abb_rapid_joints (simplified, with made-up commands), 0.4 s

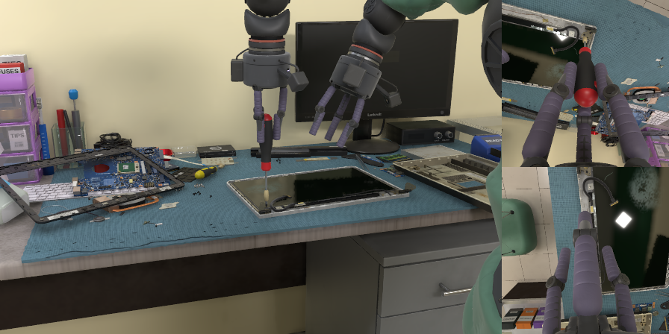R joints -11 63 10 47 6 59 -113, 702 51 150, 1 42 -91, 86 47 23, 51. L joints -2 46 18 53 -23 60 58, 699 176 163, 8 0 -100, -71 70 -6, 25. Torso joints 204. Camera -185 429 364, 93 -24 -28, -25 -97 -2
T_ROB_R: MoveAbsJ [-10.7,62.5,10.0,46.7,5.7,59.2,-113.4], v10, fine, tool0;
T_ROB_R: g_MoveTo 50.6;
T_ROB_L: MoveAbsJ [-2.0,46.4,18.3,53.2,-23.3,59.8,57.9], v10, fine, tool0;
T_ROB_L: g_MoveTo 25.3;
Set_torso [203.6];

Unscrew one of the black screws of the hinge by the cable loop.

T_ROB_R: g_MoveTo 51.1;
T_ROB_L: MoveAbsJ [-2.1,48.1,15.3,54.8,-23.4,59.8,-3.8], v30, fine, tool0;
T_ROB_L: g_MoveTo 0.4;
